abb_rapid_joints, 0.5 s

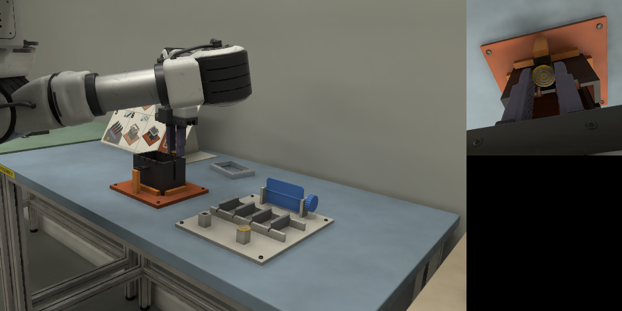R joints 57 100 -84 117 -79 90 66, 672 20 95, 1 0 -100, -9 -100 0, 24. Torso joints 563. Base. Camera -67 -678 346, 79 56 -25, 58 -81 4
MoveAbsJ [56.7,99.9,-84.4,116.7,-79.1,90.3,65.8], vmax, fine, tool0;
g_MoveTo 23.5;
Set_torso [563.1];
Set_base [0.0,0.0,0.0];

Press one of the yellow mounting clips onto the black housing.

MoveAbsJ [56.6,99.1,-85.9,117.1,-80.5,89.3,66.0], vmax, fine, tool0;
g_MoveTo 0.0;
